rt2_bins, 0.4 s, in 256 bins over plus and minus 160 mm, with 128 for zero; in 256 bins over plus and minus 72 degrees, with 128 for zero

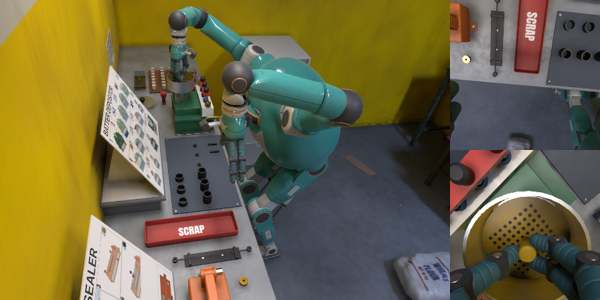R 430 -179 216, -2 3 -100, 68 73 1, 7, tips 0 -13 146, 12 12 147, -12 10 146. L 394 464 301, 0 0 -100, 0 -100 0, 126, tips 0 75 145, 12 -74 147, -12 -74 147. Base. Camera 606 1088 862, -23 -74 -63, -97 25 7

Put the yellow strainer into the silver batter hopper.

0 128 128 123 128 128 128 255 128 128 128 128 128 128 128 128 128 128 128 128 128 128 128 0 128 128 128 128 128 128 128 128 128 128 128 128
